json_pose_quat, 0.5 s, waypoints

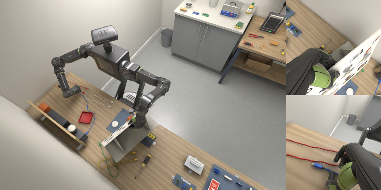R 343 -307 39, 1 -44 -90, -100 -5 1, 14, tips 17 27 106, 17 68 108, 7 44 74, -10 40 66, -21 39 60. L 414 504 404, 22 -66 -71, -49 -71 50, 0, tips 20 -43 122, 25 -56 124, 6 -53 122, -10 -44 56, -22 -42 51. Base. Camera 652 828 1364, -41 -34 -85, -56 82 -5
{"right": {"position": [0.343, -0.307, 0.039], "rotation": [0.159, 0.707, -0.671, 0.159], "gripper": 0.014, "thumb": [0.017, 0.027, 0.106], "index": [0.017, 0.068, 0.108], "middle": [0.007, 0.044, 0.074], "ring": [-0.010, 0.040, 0.066], "little": [-0.021, 0.039, 0.060]}, "left": {"position": [0.414, 0.504, 0.404], "rotation": [0.323, 0.904, -0.202, 0.196], "gripper": 0.000, "thumb": [0.020, -0.043, 0.122], "index": [0.025, -0.056, 0.124], "middle": [0.006, -0.053, 0.122], "ring": [-0.010, -0.044, 0.056], "little": [-0.022, -0.042, 0.051]}, "base": [0.000, 0.000, 0.000]}

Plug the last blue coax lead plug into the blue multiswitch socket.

{"right": {"position": [0.341, -0.321, 0.028], "rotation": [0.159, 0.706, -0.671, 0.158], "thumb": [0.017, 0.027, 0.107], "index": [0.017, 0.067, 0.108], "little": [-0.022, 0.039, 0.059]}, "left": {"position": [0.413, 0.503, 0.405], "rotation": [0.324, 0.903, -0.202, 0.196], "thumb": [0.019, -0.087, 0.086], "index": [0.020, -0.037, 0.114], "middle": [0.004, -0.033, 0.108], "little": [-0.021, -0.041, 0.052]}}
